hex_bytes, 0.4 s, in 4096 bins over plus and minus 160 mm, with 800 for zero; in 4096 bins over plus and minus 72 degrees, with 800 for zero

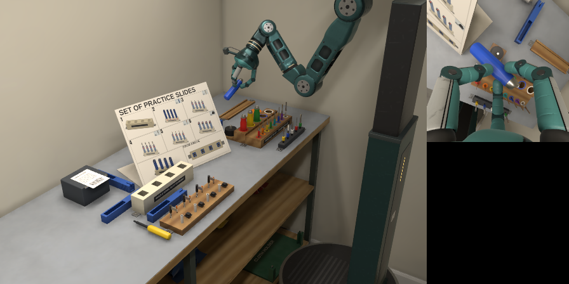R 85 668 1800, -33 93 16, 53 4 85, 24, tips 0 -17 148, 18 11 152, -19 11 151. Base. Camera 922, -1 46 89, 100 2 0

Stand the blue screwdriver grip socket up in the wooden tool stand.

935C0A859628758A57F12800800800800800800800800800800800800
